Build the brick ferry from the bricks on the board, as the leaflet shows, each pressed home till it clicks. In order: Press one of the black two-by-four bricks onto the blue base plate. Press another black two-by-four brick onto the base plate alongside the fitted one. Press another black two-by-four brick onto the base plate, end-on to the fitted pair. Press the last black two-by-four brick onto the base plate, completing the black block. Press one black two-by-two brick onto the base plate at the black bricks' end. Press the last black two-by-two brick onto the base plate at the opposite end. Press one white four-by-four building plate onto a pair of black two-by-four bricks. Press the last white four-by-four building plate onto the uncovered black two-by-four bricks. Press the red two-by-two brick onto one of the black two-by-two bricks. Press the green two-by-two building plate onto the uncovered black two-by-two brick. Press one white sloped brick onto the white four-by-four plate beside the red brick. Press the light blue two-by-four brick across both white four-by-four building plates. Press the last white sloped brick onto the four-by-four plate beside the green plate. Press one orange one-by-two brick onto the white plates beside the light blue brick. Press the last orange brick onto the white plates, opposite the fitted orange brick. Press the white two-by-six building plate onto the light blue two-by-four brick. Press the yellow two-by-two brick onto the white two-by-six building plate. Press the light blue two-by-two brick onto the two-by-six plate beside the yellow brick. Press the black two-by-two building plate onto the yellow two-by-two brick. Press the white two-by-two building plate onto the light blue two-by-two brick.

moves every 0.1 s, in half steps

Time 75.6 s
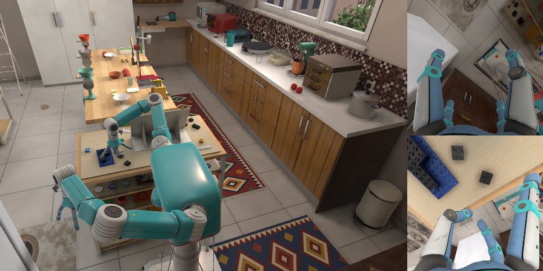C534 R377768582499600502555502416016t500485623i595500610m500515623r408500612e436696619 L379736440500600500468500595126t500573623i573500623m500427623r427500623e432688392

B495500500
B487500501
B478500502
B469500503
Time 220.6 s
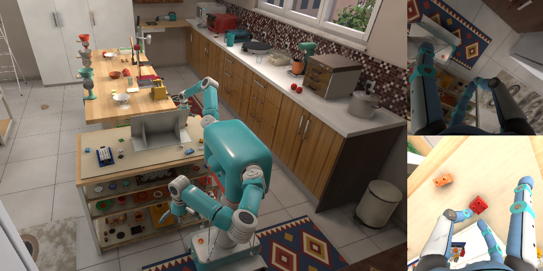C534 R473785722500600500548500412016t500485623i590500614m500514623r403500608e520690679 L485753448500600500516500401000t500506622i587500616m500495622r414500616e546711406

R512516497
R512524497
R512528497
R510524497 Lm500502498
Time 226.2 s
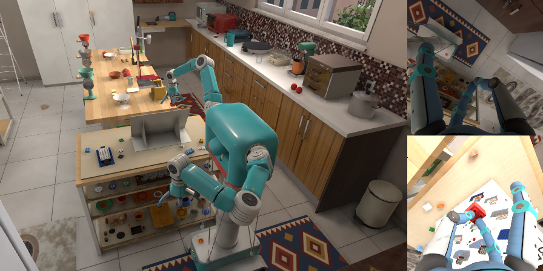C534 R453738706499600500545501411007t500490623i580500620m500510623r413500616e511650671 L485724448500600500516500401000t500506622i587500616m500495622r414500616e546688407

B502500502
B509500508
R500498496502500499500 B521500518
B533501530
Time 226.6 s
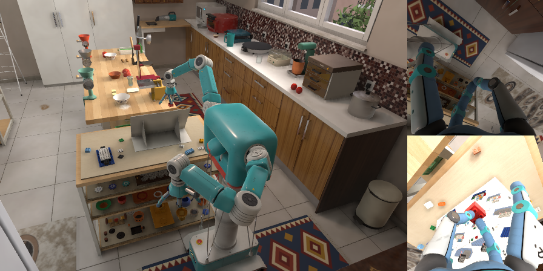C534 R447737703499600500547501412007t500490623i580500620m500510623r413500616e505649668 L484724446499600500517500402000t500505622i587500616m500495622r414500616e544688405

R492500491 B543501541
R496500493 L499504494 B552501548
B559503556
L495504496 B562506562
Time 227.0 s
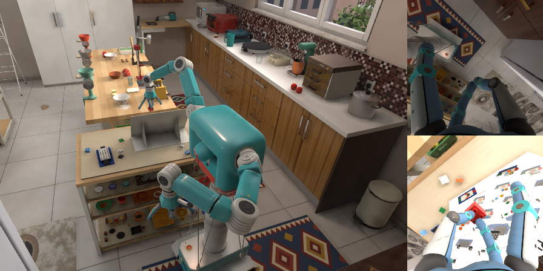C534 R409736680498600500557501418007t500490623i580500620m500510623r413500616e469650653 L477723429499600500529500404000t500505622i587500616m500495622r414500616e540688396

B562509558
B559511547
R485506486 B556511533
B551511524
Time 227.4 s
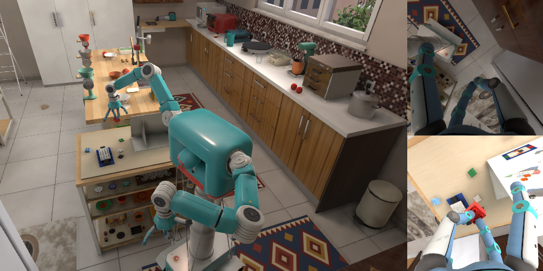C534 R360738640499600501572501430007t500490623i580500620m500510623r413500616e423653626 L475724406500600500547500412000t500505622i587500616m500495622r414500616e541689387

B543512518
R512500516 L507492517 B533512510
B522513495
hold
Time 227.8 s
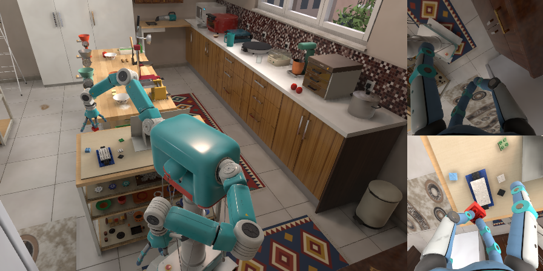C534 R339738617500600501577501437007t500490623i580500620m500510623r413500616e405652610 L472725394500600500554500416000t500506622i587500616m500495622r414500616e544688382

hold
L498506492
hold
hold
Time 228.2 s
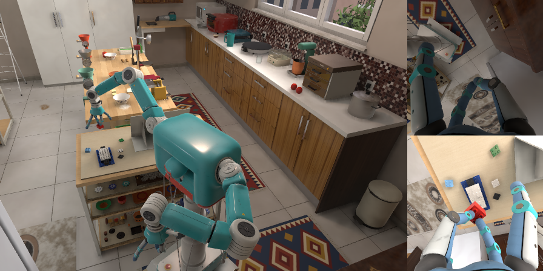C534 R343738622499600501575501434007t500490623i580500620m500510623r413500616e408652613 L469725395500600500551500414000t500505622i587500616m500495622r414500616e539688380

hold
hold
hold
Lm500503498
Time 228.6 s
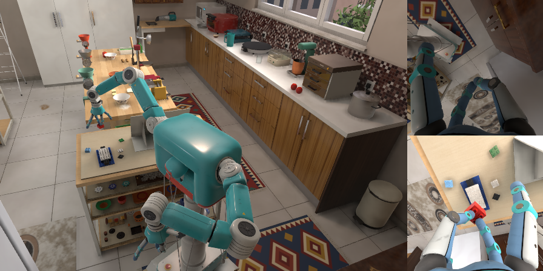C534 R344737623499600500575501434007t500490623i580500620m500510623r413500616e408652613 L470724396500600500551500414000t500505622i587500616m500495622r414500616e539688380

hold
B501500498
B506500489
B516500474
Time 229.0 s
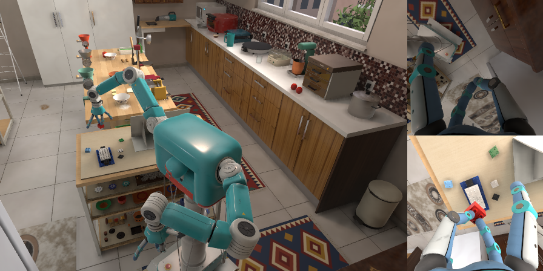C534 R345737624499600500575501434007t500490623i580500620m500510623r413500616e408652613 L470724396500600500551500414000t500505622i587500616m500495622r414500616e538688380

R497502499 L496504498 B524499453
R496504500 L491506496 B530498433
L497502502 B534497421
R504502502 B536495421
